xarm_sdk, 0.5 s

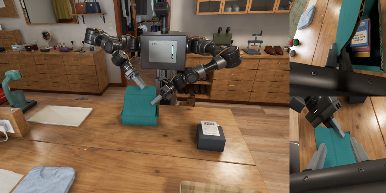R 574 -33 219, 12 68 -72, 96 10 25, 54. L 595 32 121, 59 -65 -49, -68 -7 -73, 6. Base. Camera 1479 243 638, -85 -25 -46, -27 96 -3
right.set_servo_cartesian([573.9, -32.5, 219.1, 161.2, -40.1, 108.1])
right.set_gripper_position(417)
left.set_servo_cartesian([595.2, 31.8, 121.4, -123.8, -28.8, -120.0])
left.set_gripper_position(49)
base.move(0.0, 0.0, 0.0)

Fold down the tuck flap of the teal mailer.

right.set_servo_cartesian([545.6, -7.9, 187.2, 154.9, -39.1, 112.3])
left.set_servo_cartesian([595.4, 32.0, 121.0, -123.9, -28.9, -119.9])
left.set_gripper_position(47)
